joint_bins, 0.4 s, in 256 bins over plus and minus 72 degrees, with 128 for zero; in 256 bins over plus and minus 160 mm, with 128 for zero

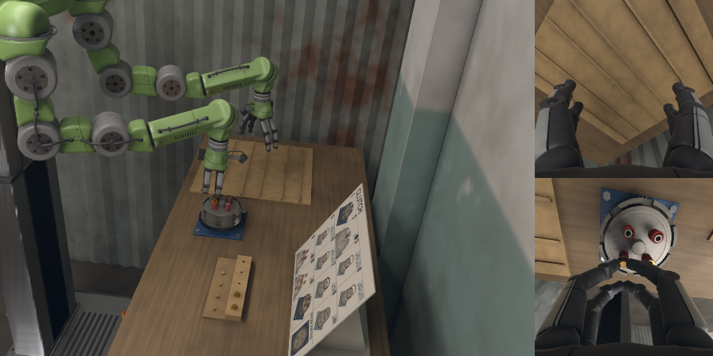R joints -25 -2 75 29 129 138 -127, 486 0 101, -10 -2 -100, 18 -98 0, 6, tips 18 -11 147, 18 11 146, -18 5 146, -18 -7 146. L joints 16 19 54 32 49 -133 -12, 593 342 122, 0 0 -100, -71 71 0, 126, tips 18 76 146, 18 -76 146, -18 -71 147, -18 72 147. Torso joints 775. Base. Camera 716 -1354 975, -4 86 -51, 99 9 8

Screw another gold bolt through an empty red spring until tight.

129 129 116 145 132 131 201 0 128 131 127 128 122 125 128 123 125 128 133 125 128 128 127 129 128 127 128 255 128 128 128 128 128 128 128 128 128 128 128 128 128 128 128 128
